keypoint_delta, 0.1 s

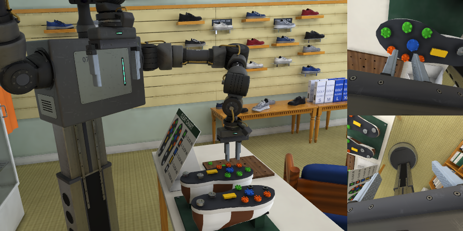R -145 86 661, 0 100 0, -65 0 -76, 110. L 206 452 937, 1 100 0, -98 1 -18, 31. Base. Camera 1442, -1 28 96, 100 5 0

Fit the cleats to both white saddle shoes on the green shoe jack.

R499500500 L504504561499500501499500501 B500500500
